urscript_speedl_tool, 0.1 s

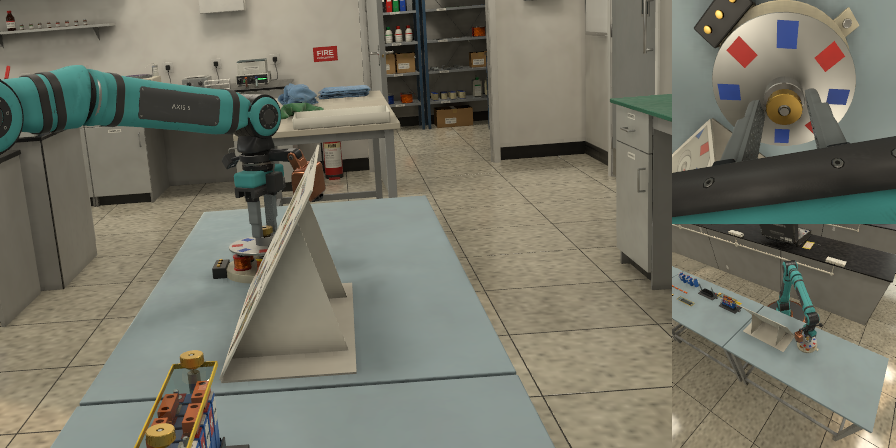R -173 400 1694, 0 100 0, 48 0 88, 41. Base. Camera 488, -2 23 97, 100 8 0

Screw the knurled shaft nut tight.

speedl(in_tool([0.000, 0.003, -0.096, 0.00, 0.00, 0.00]), a=5)
rq_move(159)
set_base([0.000, 0.000, 0.00])
